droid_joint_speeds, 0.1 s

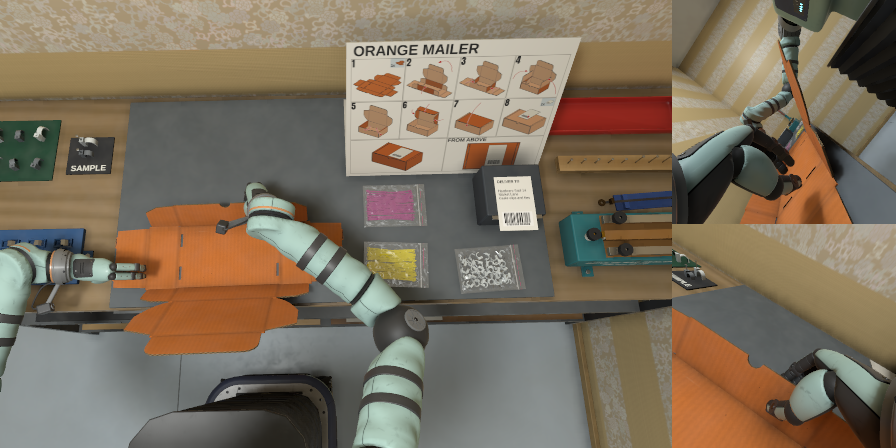R joints 55 27 -46 85 61 -80 84, 569 -31 849, -13 32 -94, 99 1 -13, 11, tips 13 26 104, 18 50 105, 4 51 105. L joints 21 40 -11 90 139 -90 -59, 437 184 862, 9 -59 -81, 5 81 -58, 12, tips 13 -27 105, 18 -52 105, 4 -52 105. Torso joints 248. Base. Camera 256 -208 1808, 28 0 -96, -2 -100 0

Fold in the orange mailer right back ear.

[0.00, 0.00, 0.00, 0.00, 0.00, 0.00, 0.00, 0.96, 0.002, 0.012, 0.000, 0.000, -0.012, 0.000, 0.000, -0.012, 0.000, -0.71, -0.03, 0.25, 0.44, 0.11, -0.03, -0.41, 0.85, 0.000, 0.000, 0.000, 0.000, 0.000, 0.000, 0.000, 0.000, 0.000, 0.000, 0.000, 0.000, 0.00]
